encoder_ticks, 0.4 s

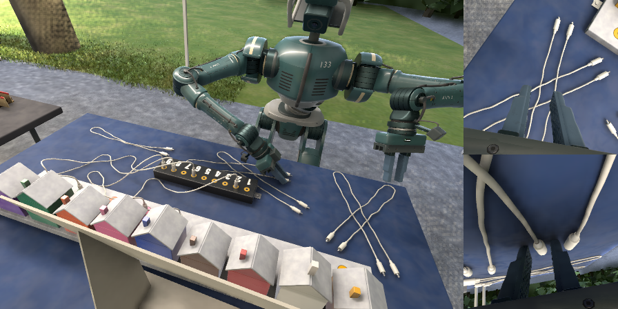R joints 83 38 -107 108 105 -30 143, 402 9 17, -1 72 -69, -100 -2 0, 24. L joints 112 63 -103 120 77 -85 78, 466 290 171, 41 15 -90, 35 -94 0, 24. Torso joints 260. Base. Camera 1067 -26 597, -77 -19 -62, -29 96 7
2996,2484,829,3282,3239,1712,3679,24,3327,2765,871,3416,2922,1083,2931,24,260,0,0,2048

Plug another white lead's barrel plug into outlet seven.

2993,2481,827,3278,3240,1716,3676,0,3326,2765,871,3415,2922,1083,2930,24,260,0,0,2048
